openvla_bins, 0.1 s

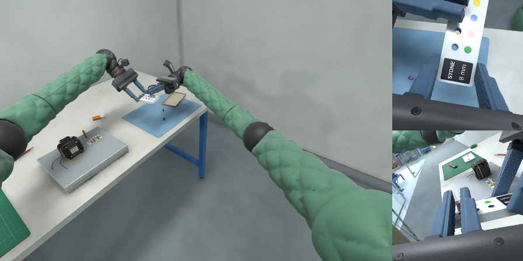R -200 -171 826, -70 50 -52, -69 -29 66, 9. L -256 -161 870, 67 71 24, -56 68 -46, 44. Camera 582, 0 -78 -63

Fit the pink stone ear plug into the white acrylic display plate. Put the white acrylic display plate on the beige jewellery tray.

128 129 128 128 128 128 0 128 128 128 128 128 128 75
